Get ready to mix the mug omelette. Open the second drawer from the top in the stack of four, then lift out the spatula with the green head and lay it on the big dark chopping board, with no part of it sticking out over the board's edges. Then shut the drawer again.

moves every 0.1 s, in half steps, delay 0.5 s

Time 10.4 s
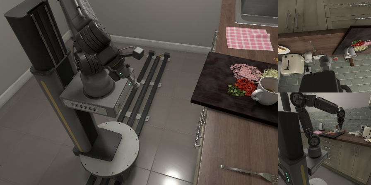C546 R490613367553584487515505599040e426554451

hold
B500503499
B500510497
B500521495
B500531492
B500540489
B500548487
B500555485
B499561484
B497565483
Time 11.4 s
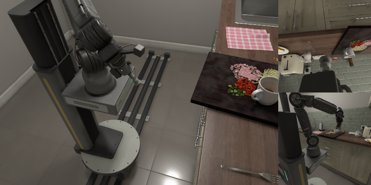C546 R491613372553584487516505599040e428554455

B496566482
B496566481
B495566482
B494563483
B494558484
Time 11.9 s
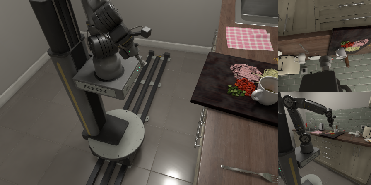C546 R497613397552584484522505597040e438554480

B494553486
B494546488
B495537490
B496527492
B497518495
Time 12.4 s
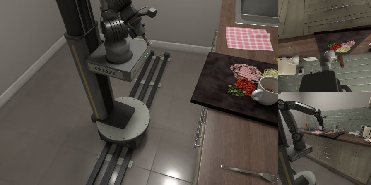C546 R503613427551584480528505596040e450554515

B499508497
hold
hold
hold
hold
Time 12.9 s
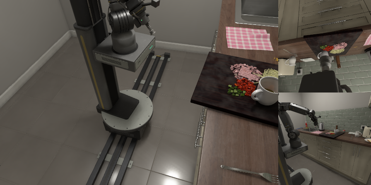C546 R507613445550584478532505595040e458554537

hold
R507516492497494501500
R516534484494486499500
R526552476490480497500
R533566471488474497500
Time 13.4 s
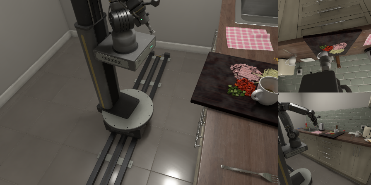C546 R507613445550584478533505594040e459554538

R539582465482468499500
R545594464478464499500
R547600467477464500500
R548600470474464501500
R549600471474464501500
